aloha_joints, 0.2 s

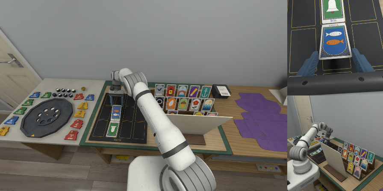R joints -29 71 54 18 87 27, 558 355 77, -58 4 -81, 7 100 0, 70. Torso joints 594. Base. Head 0 48. Camera 3 150 803, 67 0 -74, 0 -100 0
[-0.504, 1.240, 0.936, 0.321, 1.511, 0.463, 0.64, 0.594, 0.000, 0.000, 0.000, -0.001, 0.838]

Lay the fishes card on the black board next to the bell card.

[-0.499, 1.293, 0.869, 0.318, 1.524, 0.463, 0.63, 0.594, 0.000, 0.000, 0.000, 0.001, 0.836]
